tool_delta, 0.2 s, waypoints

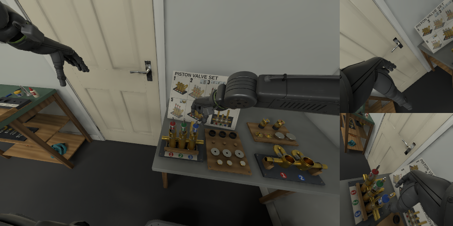R 108 331 326, -5 100 -1, -44 -1 90, 29, tips 13 10 104, 12 68 105, 5 37 62, -8 34 55, -18 33 50. L -303 173 361, 0 100 0, -15 0 -99, 81, tips 13 10 103, 18 -89 104, 3 -90 105, -11 -90 102, -24 -88 86. Base. Camera 559, 0 68 73, 100 0 0

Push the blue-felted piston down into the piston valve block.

R500500491500500500501t500499500i500500500m500500500r500500500l500500500 L500500500
